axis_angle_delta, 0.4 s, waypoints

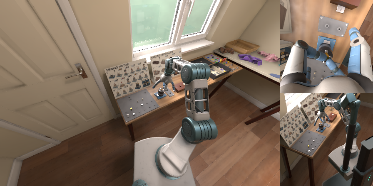R 629 -75 838, -3 1 -100, -100 9 3, 5, tips 0 -12 128, 97 0 156, 0 12 128, -98 0 156. Base. Head -1 50. Camera 17 162 1495, 64 -1 -77, -1 -100 0

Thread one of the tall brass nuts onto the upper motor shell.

position: 0.0 0.0 -0.7; rotation: 0.04 -1.00 0.01 0.1; gripper: 0.0; thumb: 0.0 0.5 -0.4; index: 0.0 0.0 0.0; middle: 0.0 -0.9 -0.9; ring: 0.0 0.0 0.0
base: 0.0 0.0 0.0
